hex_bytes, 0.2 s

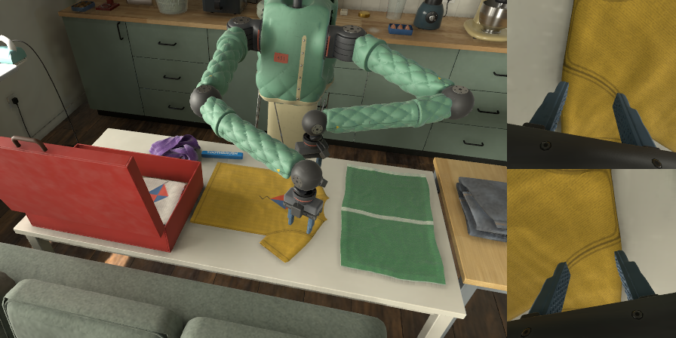R 154 892 807, 0 100 0, 83 0 -56, 55. L 213 893 1082, 0 100 0, -98 0 -18, 55. Base. Camera 1739, 0 64 77, 100 -1 0

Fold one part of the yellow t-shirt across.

8008078638008008008008007FF85C800800800800800800800
